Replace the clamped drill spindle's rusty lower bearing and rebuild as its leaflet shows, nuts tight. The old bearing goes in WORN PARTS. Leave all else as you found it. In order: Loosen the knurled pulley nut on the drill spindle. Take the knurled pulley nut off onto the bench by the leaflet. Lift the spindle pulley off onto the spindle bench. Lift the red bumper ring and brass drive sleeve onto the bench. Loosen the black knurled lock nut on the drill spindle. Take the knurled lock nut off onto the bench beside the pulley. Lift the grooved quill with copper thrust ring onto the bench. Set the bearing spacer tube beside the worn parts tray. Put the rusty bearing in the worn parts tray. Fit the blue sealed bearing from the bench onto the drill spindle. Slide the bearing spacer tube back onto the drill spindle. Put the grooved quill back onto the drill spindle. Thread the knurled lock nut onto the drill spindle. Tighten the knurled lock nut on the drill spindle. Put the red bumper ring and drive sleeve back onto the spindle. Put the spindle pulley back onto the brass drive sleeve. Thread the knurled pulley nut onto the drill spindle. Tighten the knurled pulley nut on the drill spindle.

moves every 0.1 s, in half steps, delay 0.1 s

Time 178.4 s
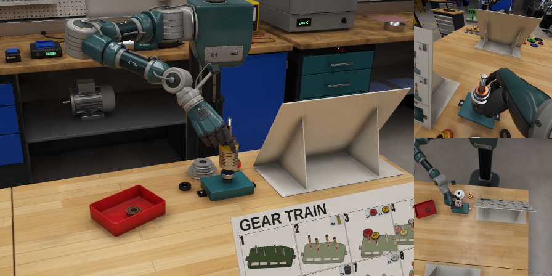C524 R519643561548586518535501406030t516516625i516576625m506545562r490543555l478542551e414582609

R501504503
hold
R501494503
hold
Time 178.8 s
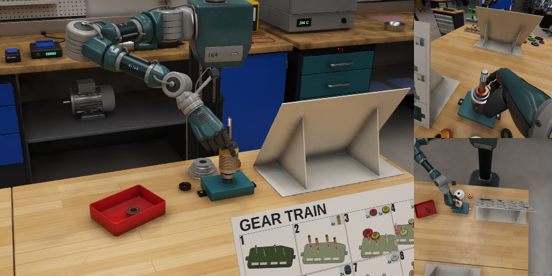C524 R519646561548586518535501406030t516516625i516576625m506545562r490543555l478542551e414583608

R501496503
R501500503
R502504501
R502508501
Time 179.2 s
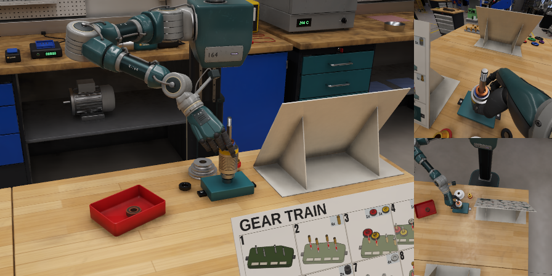C524 R519646561548586518535500406030t516516625i516576625m506545562r490543555l478542551e414583608

R501510503
R501512503
R500514504t502530492
R501508503
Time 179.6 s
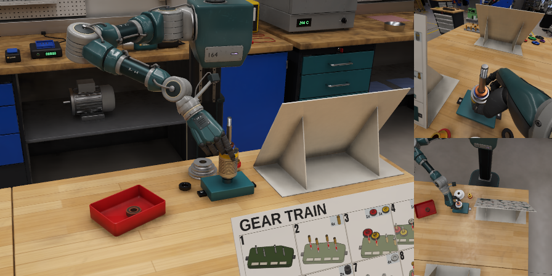C524 R519650561547586519535501406030t517516625i516576625m506545562r490543555l478542551e415585608

R501498503
hold
hold
R504502502t501516497i501485497
Rt500501500i500500501
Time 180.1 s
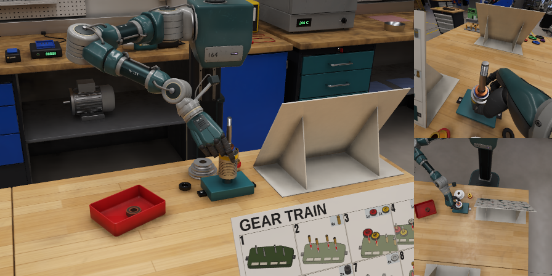C524 R519650561548586518535500406030t517516625i516576625m506545562r490543555l478542551e415585608

Rt500499500i500501500
Rt500499500i500502500
Rt500499500i500502500
Rt500499500i500503500
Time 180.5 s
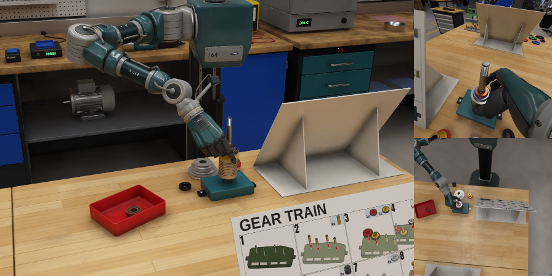C524 R519650560548586518535500406035t516512625i516578626m506545562r490543555l478542551e415586608

R500500504t500493500i500508500m500499504r500499504l501498502
Rt499490500i500510500m500498507l500499503
Rt499493500m500499508r500498507l501498506
Rt499498500i499503500m500499507r500499504l500499504
R492494498m500500505r500500502
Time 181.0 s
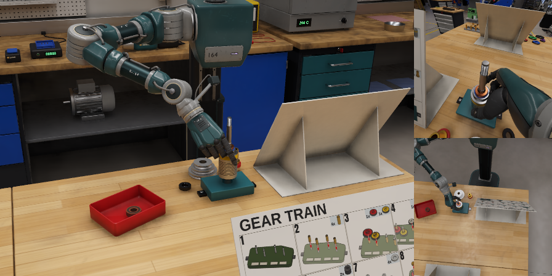C524 R519651561548586518535500406047t516504625i516588626m506544569r490542560l478541554e415586608

R475486492m500500502r500500502l500500502
R456474485t500501500m500500502
R439460479e467472535
R441454480r500500502l500500501e468474533
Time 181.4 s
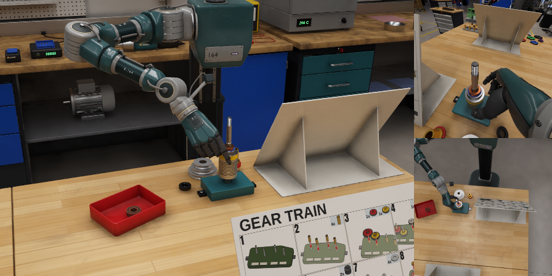C524 R513648558548586518535500406046t515505625i515588626m506543573r490541563l478540558e412584611

R455458487
R474472494
R490488497r500499501l501499501
hold
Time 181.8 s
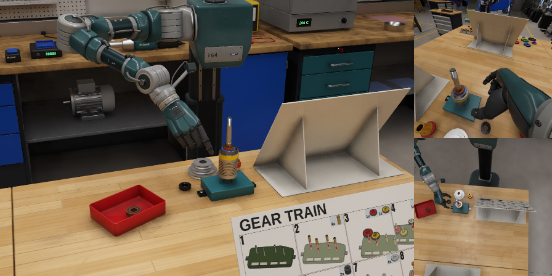C524 R503639555548586518535500406046t515505625i515588626m506543574r490541565l478540559e406580617

hold
hold
Ri501501500m500500501
Rt500496500i502506500m499501511
Rt500490500i505512500m498514534
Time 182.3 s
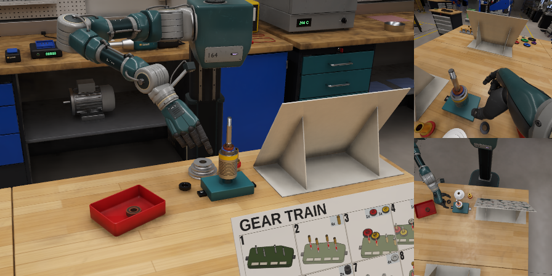C524 R502639554548586518535500406046t515505625i515588626m506543574r490540566l479539559e406580617

Rt500485499i506512500m499544547
Rt500487498i507512498m501558538
Rm502548517
Rm502526502
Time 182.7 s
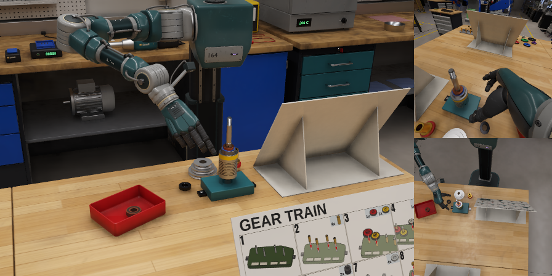C524 R502639554548586518535500406086t515491624i521603625m505580623r490540566l479539559e406580617

hold
Ri500503499
hold
hold
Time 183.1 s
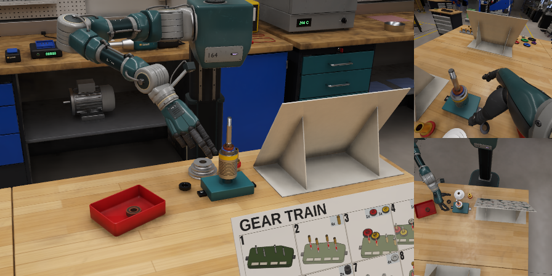C524 R502639554548586518535500406096t515488623i524603625m507606625r490540566l479539559e406580617

hold
hold
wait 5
R495514511497508512500t500510502i500495501m500495500
R485530517496516522500t500516502i500489501m500489500
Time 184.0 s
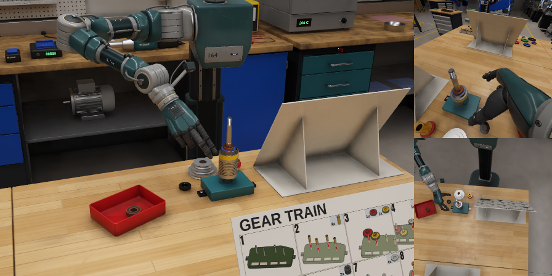C524 R502640554547587518534501406096t515488623i523605625m507606625r490540566l479539559e406580617

R481536520496522527500t500516501i500489500m500488500
R481538520495522529500t500512500i500493499m500488500
R481540520495522529500t500510500i500493499m500488500
R481540520495522529500t500507500i500489500m500488500
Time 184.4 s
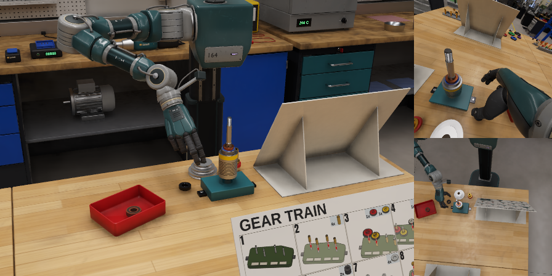C524 R497648558530595509519503402071t515506625i523592625m507591625r490540566l479539559e406580616

R482538518495522529500t500507500i500488500m500489500e519500478
R482542518495522529500i500495500m500495500
R483548516496522527500t500499500m499500500
R485554517497518525500t500504500i500498500m500498500r500500499
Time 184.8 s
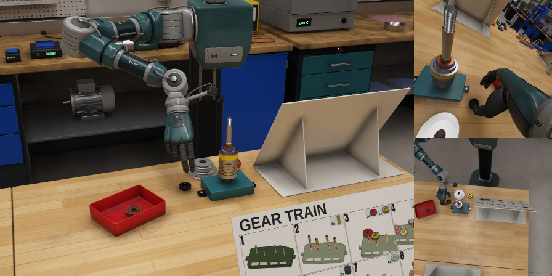C524 R492658561510599502501502400052t515514625i523581625m507580625r490540566l479539559e411581612

R489554513498512517500t500501500m500499500r499500500
R497546507498506508500t500504500m500497500
R498526504t499500500m500499500
R501508503
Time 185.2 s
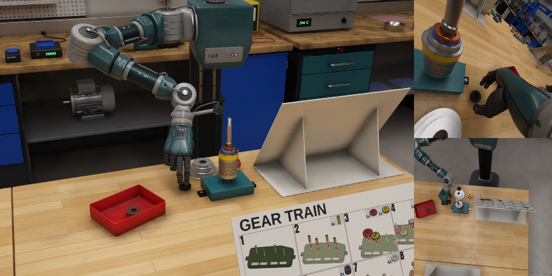C524 R489669563500600500493500400048t515516625i523579625m506579625r490540566l479539559e416586607

Rt500499500m500501500
Rr501500500
R502500501
R502514501e507498495
R502528501e510508494
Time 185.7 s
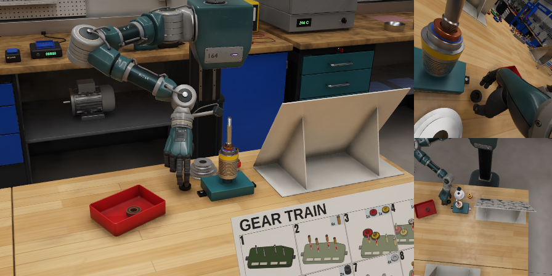C524 R489670563500600500494500400049t515515625i523579625m506579625r490540566l479539559e417587606

R502528501
R503522504
R501514503
R501504503
